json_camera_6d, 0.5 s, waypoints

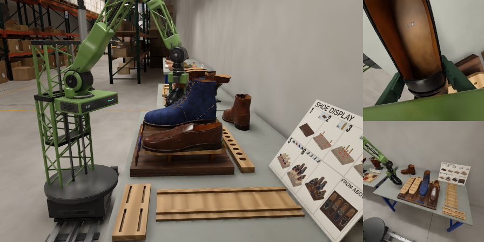R -20 -135 1559, -2 96 30, 95 11 -29, 75. Base. Camera 467, 1 -96 -29
{"arm": {"position": [-0.020, -0.135, 1.559], "rotation": [0.307, -0.276, 0.911, 0.951, 0.105, -0.289], "gripper": 0.075}, "base": [0.000, 0.000, 0.000]}

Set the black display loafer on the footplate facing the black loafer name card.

{"arm": {"position": [-0.012, -0.105, 1.456], "rotation": [0.785, -0.174, 0.595, 0.620, 0.234, -0.749], "gripper": 0.069}, "base": [0.000, 0.000, 0.000]}
